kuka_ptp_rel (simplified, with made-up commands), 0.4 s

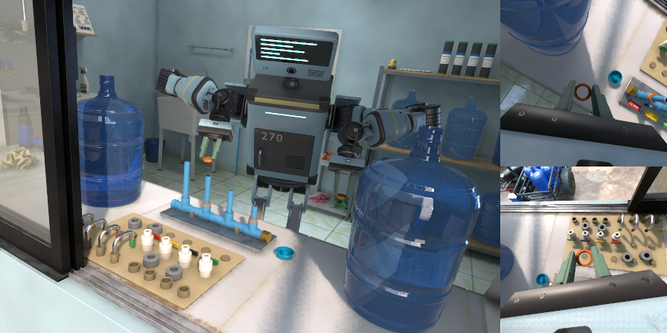R joints 135 41 -106 111 63 -69 77, 602 -182 304, 67 0 -74, -1 -100 -1, 30. L joints 136 56 -116 126 66 -67 77, 506 249 219, 49 0 -87, 1 -100 1, 30. Torso joints 428. Base. Camera 1628 144 608, -94 -17 -29, -21 97 10

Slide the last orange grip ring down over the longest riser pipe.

R: PTP_REL {A1 -0.16, A2 -0.36, A3 -0.03, A4 -0.54, A5 0.07, A6 0.12, A7 -0.17}
R: GRIP(1.1)
L: PTP_REL {A1 -0.17, A2 -0.02, A3 -0.06, A4 -0.46, A5 0.08, A6 0.29, A7 -0.36}
L: GRIP(1.2)
SET_base({forward -77.7, left -28.8, turn_left -12.12})
